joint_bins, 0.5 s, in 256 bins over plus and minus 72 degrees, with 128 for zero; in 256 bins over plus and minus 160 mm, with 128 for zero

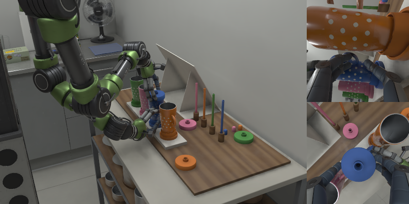R joints -44 14 95 -8 -66 167, 507 116 1081, 21 -17 -96, -63 -78 0, 75, tips 0 -46 145, 12 45 147, -12 47 147. L joints -52 -5 72 -64 -63 101, 490 57 996, 93 33 14, 13 5 -99, 29, tips 0 24 146, 12 -23 147, -12 -23 147. Torso joints 837. Base. Camera -38 -1155 1698, 35 83 -43, 91 -40 -4

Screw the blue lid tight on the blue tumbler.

140 125 132 180 118 54 184 128 119 128 128 135 127 128 134 127 128 128 128 128 128 128 60 128 128 128 128 128 128 128 128 128 128 128 128 128
